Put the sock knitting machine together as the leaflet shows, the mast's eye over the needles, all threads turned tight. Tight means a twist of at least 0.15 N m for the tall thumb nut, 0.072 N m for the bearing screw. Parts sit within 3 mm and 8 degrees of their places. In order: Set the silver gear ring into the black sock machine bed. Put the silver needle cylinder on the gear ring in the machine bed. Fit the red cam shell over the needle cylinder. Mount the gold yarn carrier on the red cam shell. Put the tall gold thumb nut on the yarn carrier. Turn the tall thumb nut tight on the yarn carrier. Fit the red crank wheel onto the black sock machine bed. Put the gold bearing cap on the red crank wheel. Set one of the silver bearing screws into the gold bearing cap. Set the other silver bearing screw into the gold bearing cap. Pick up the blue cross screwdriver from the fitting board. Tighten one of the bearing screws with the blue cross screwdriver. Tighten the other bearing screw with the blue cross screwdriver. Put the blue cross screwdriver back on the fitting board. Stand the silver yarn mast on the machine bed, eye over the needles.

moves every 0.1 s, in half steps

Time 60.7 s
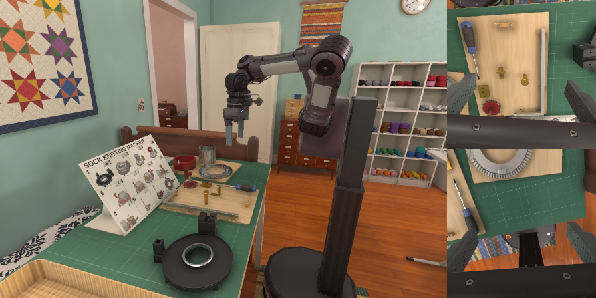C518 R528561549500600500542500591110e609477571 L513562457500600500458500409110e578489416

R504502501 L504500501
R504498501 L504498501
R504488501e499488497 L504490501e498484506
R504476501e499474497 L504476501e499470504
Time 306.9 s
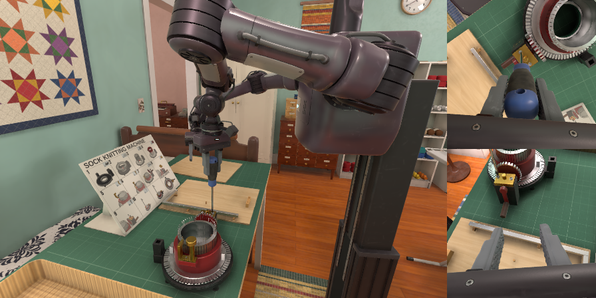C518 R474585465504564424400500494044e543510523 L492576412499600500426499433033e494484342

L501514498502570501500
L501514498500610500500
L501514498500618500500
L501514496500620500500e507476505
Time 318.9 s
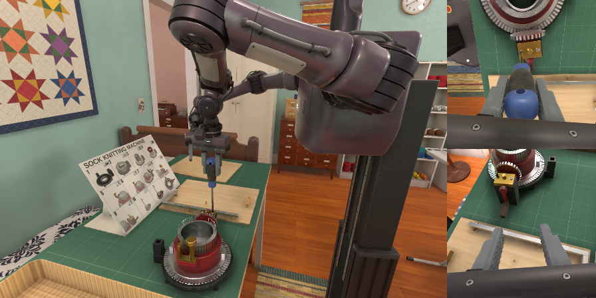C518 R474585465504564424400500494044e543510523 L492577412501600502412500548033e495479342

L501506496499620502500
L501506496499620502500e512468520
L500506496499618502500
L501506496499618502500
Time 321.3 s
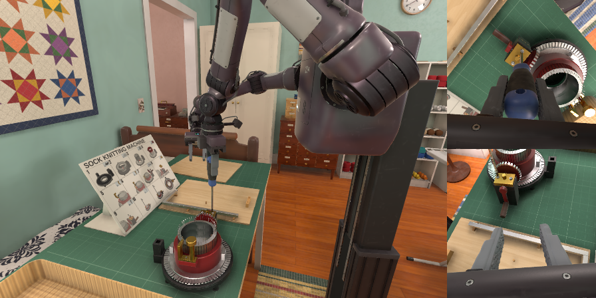C518 R474585465504564424400500494044e543510523 L492576413498600500537501407033e512453359

L501504496503386499500
L501502496501386498500
L503500499500386500500
L503500499500384500500
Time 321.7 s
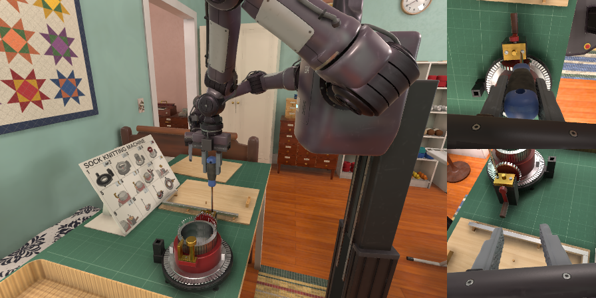C518 R474586465504564424400500494044e543510523 L492576413499600499598501480033e505460353

L501502498500384500500
L501502496500384500500e483526484
L501502496502384501500
L501500496502386501500
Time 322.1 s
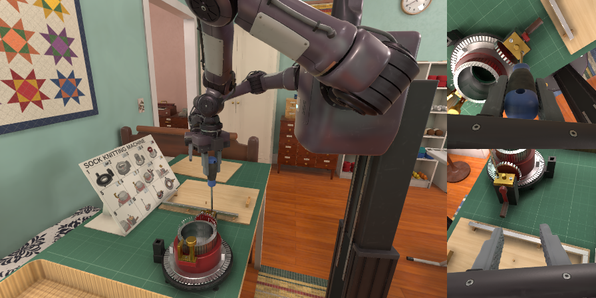C518 R474586465504564424400500494044e543510523 L492576412500600500577500564033e500467349

L501500496500386500500e486526486
L501502496500384500500
L503502497500384500500
L503502497500384500500e488526487
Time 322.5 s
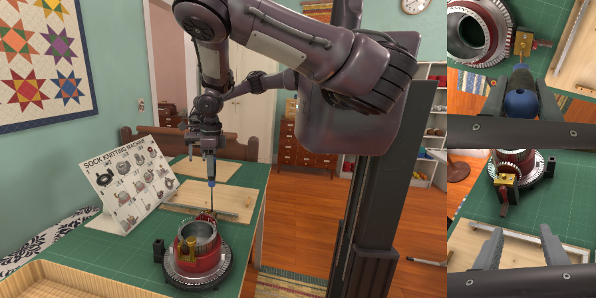C518 R474586465504564424400500494044e543510523 L492576412500600500499500600033e497474345

L503502497500384500500e494514493
L503500497502384501500e496512490
L503500497502384501500
L503502497501384498500e492524493
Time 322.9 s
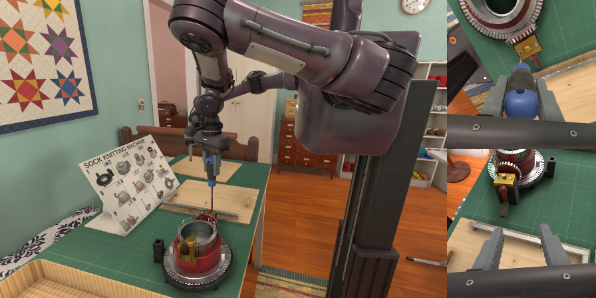C518 R474586465504564424400500494044e543510523 L492576412500600501421499562033e495479342

L503502497501384498500
L503502497500384500500e497510497
L503502499500384500500e503488503
L503502499500384500500e501492503
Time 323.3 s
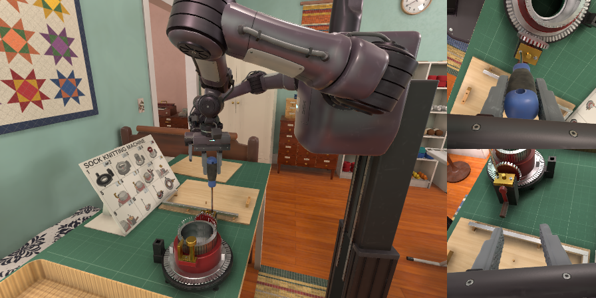C518 R474586465504564424400500494044e543510523 L492576412499600501403500477033e494481342

L504506500500384500500
L503512497502402501500
L501512496502484501500
L500508496500570500500
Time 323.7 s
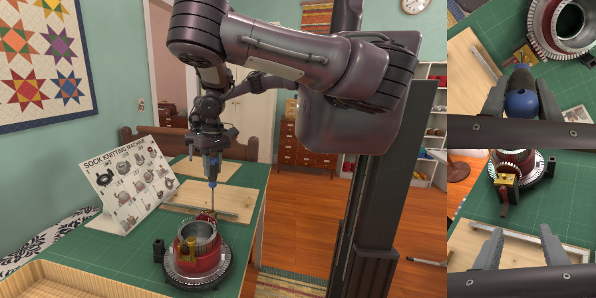C518 R474585465504564424400500494044e543510523 L492577412499600501417500444033e493485341

L500510496500610500500
L500510496500618500500
L501510496499618502500e508472512
L501510496499618502500e510468517
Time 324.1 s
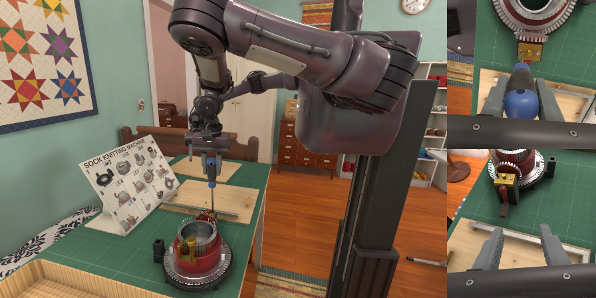C518 R474586465504564424400500494044e543510523 L492577412501600502404500528033e495480342

L501510496499620502500e510470517
L500510496499618502500e510470517
L500510496499618502500e512470520
L500510496499620502500e513470522
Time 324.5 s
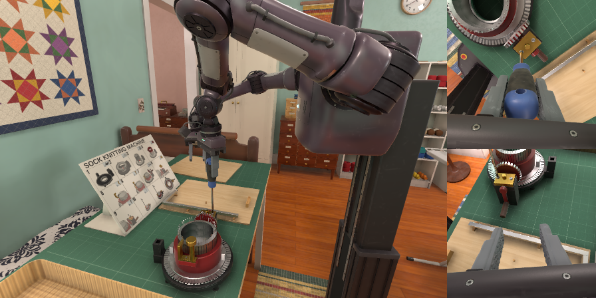C518 R474585465504564424400500494044e543510523 L492577412502600501461500592033e497474345

L501510496500620504500e513470520
L501510496500618504500e516468524
L499510497499618502500e518468524
L499510497499618502500e518470524
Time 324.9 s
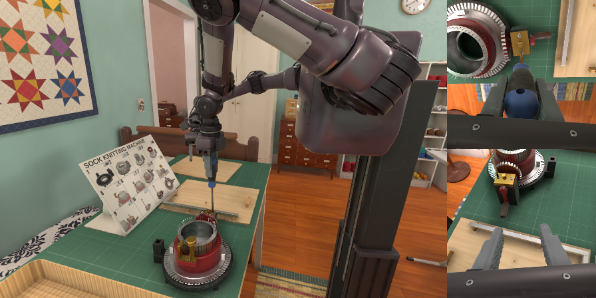C518 R474586465504564424400500494044e543510523 L492577413502600500547500588033e500467350

L501510498501618503500e520470525
L501510496501620503500e522468526
L501510496501620503500e522470526
L501510496501620503500e524472527
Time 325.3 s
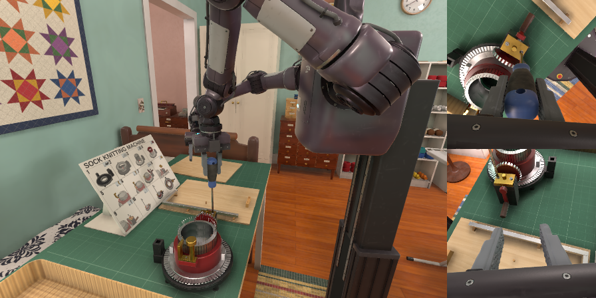C518 R474585465504564424400500494044e543510523 L492577413501600499598499518033e505460355

L501510496501618503500e526472527
L501510496501618503500e523478524
L501510496501620503500e512488513
L501508496501620503500e508494507
